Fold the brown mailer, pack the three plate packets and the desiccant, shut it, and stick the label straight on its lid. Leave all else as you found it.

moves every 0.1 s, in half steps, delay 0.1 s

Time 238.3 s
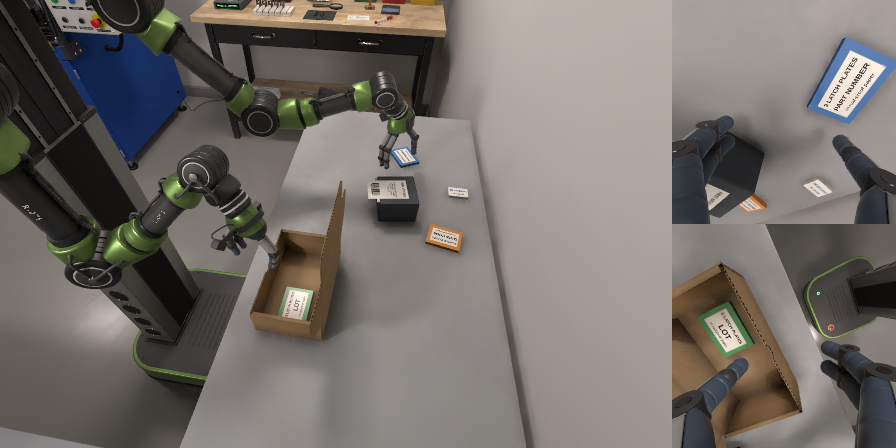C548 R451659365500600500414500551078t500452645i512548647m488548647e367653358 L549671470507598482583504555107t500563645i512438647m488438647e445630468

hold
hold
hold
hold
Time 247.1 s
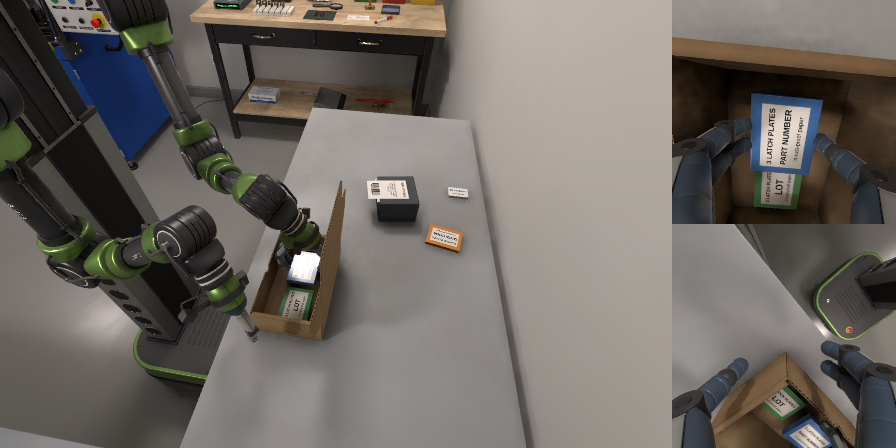C548 R447666329500600500430500571078t500452645i512548647m488547647e361653359 L478680371500600501598501482064t500540645i512459647m488459646e407645438

hold
hold
hold
hold
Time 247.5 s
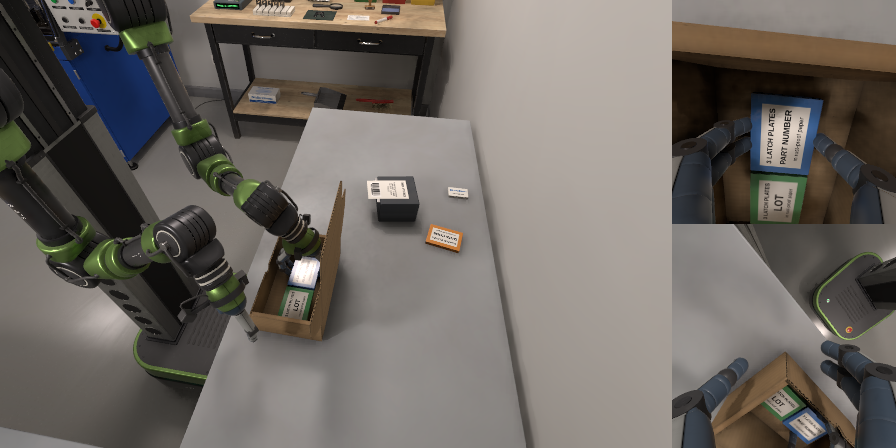C548 R446666329500600500430500571078t500452645i512548647m488547647e361653359 L478684371500600501598500481064t500540645i512459647m488459646e406646439

L498498502
hold
hold
hold
L498498502500500500500
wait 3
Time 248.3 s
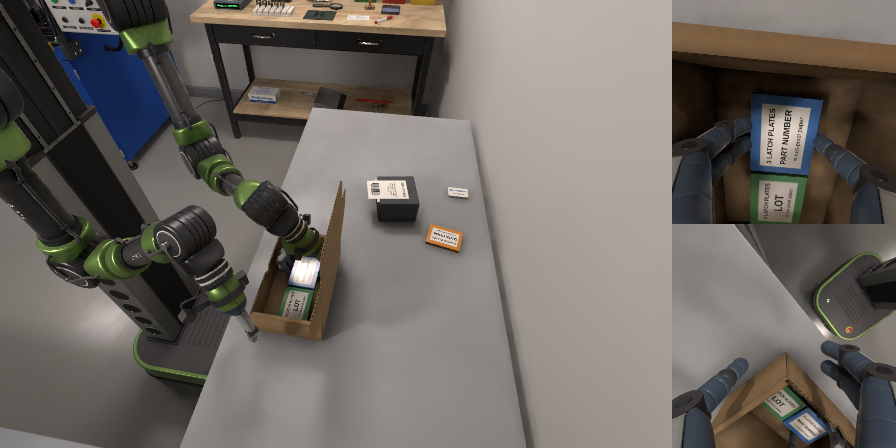C548 R447666329500600500430500571078t500452645i512548647m488547647e361653359 L478684371500600501598501482064t500540645i512459647m488459646e407646439

Lt500487499i500511499m500512499
Lt500496500i500503500m500503500
Lt500501500i500499500m500499500
Lt500502500i500497500m500498500
Lt500503500i500497500m500497500
Lt500505500i500496500m500496500
Li500497500
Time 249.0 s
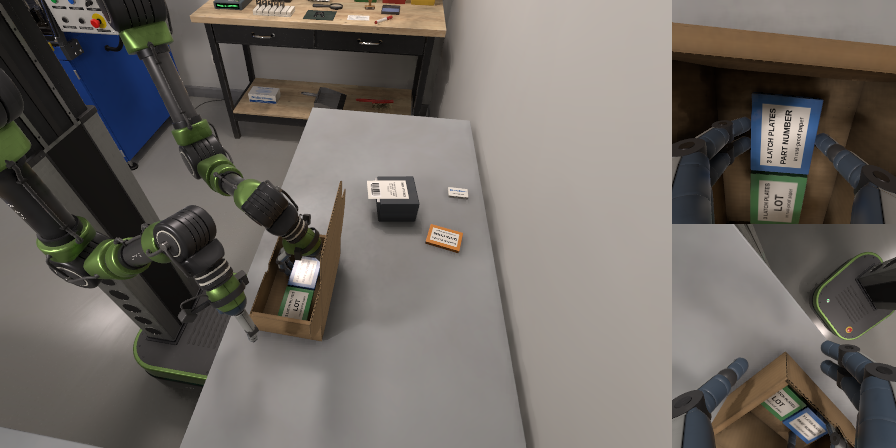C548 R446666329500600500430500571078t500452645i512548647m488547647e361653359 L478684371500600501598500482070t500543645i512456647m488456646e407646439

Lm500498500
L498494502
L498474502
L498446502
